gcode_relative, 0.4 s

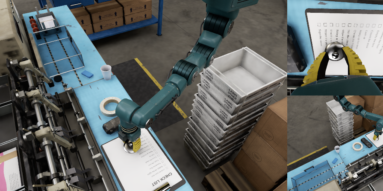R 536 181 19, -1 0 -100, -32 95 0, 43. Camera 707 624 827, -32 -61 -73, -88 47 0

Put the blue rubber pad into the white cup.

G91 G1 X-0.5 Y-3.1 Z20.0 A0.0 B0.0 C0.5 S50.1
